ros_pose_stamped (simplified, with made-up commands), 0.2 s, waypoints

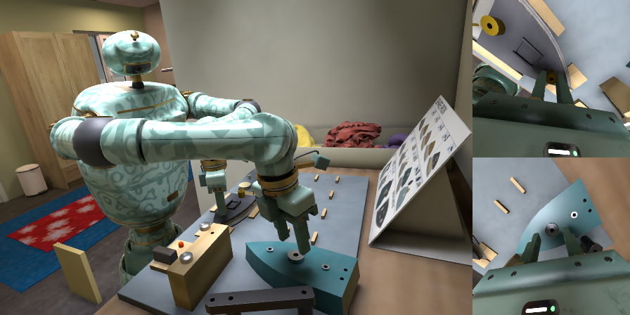R 680 -240 906, 8 15 -99, 87 -50 0, 44. L 437 -106 864, 0 0 -100, 52 -86 0, 20. Base. Camera 824 -659 1226, -48 82 -31, 88 46 -13
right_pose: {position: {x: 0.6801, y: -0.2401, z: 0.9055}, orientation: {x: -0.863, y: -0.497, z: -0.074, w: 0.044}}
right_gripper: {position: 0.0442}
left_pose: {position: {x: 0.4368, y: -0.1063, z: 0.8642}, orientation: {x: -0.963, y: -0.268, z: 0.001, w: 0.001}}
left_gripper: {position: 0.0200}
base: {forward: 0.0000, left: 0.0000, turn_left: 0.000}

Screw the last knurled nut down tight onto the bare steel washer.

right_pose: {position: {x: 0.6804, y: -0.2399, z: 0.9051}, orientation: {x: -0.863, y: -0.497, z: -0.074, w: 0.044}}
left_pose: {position: {x: 0.4389, y: -0.1053, z: 0.8627}, orientation: {x: -0.979, y: 0.205, z: 0.001, w: 0.001}}
left_gripper: {position: 0.0101}
base: {forward: 0.0000, left: 0.0001, turn_left: 0.000}
